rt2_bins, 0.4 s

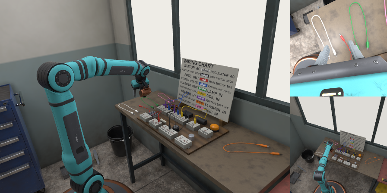R 632 -72 122, 29 33 -90, 75 -66 0, 57. Base. Camera -547 -692 658, 83 40 -39, 40 -91 -10

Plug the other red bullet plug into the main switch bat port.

0 146 135 82 144 115 140 178 128 128 128
